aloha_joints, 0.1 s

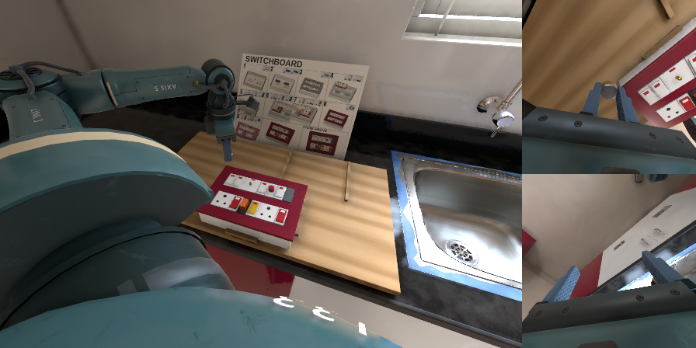R joints 116 2 85 76 65 100 99, 390 -546 301, 0 0 -100, 0 100 0, 110. L joints 67 95 -70 111 -90 87 -13, 338 477 99, 0 1 -100, -49 -87 -1, 26. Torso joints 386. Base. Head 47 43. Camera 85 61 469, 49 54 -69, 74 -68 0
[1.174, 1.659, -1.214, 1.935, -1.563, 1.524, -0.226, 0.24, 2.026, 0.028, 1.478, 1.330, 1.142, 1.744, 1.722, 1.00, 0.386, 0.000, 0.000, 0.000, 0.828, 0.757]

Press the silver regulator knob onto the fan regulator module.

[1.183, 1.622, -1.169, 2.092, -1.547, 1.574, -0.060, 0.14, 2.026, 0.029, 1.478, 1.330, 1.142, 1.745, 1.722, 1.00, 0.386, 0.000, 0.000, 0.000, 0.825, 0.756]
